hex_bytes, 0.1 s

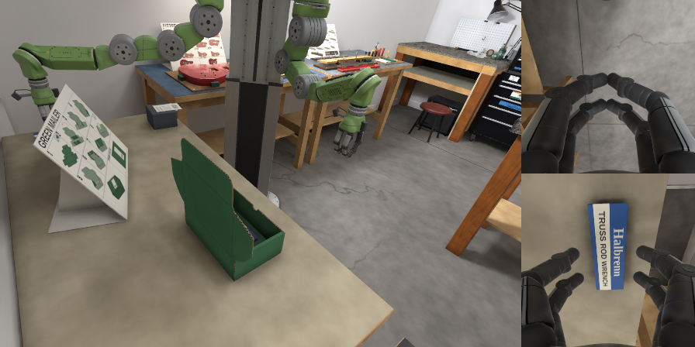R -779 556 1071, 0 100 1, -61 0 79, 66, tips 18 -41 147, 18 41 147, -18 41 147, -18 -41 147. L 355 494 924, 0 100 0, 80 0 60, 0, tips 19 5 146, 18 -8 146, -18 -9 146, -18 4 146. Base. Camera 611, 5 56 83, 100 -9 0

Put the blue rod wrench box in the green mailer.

80080080080080080078F800800800800800800800800800800800800800800800800800800FFF800800800800800800800800800800800800800800800
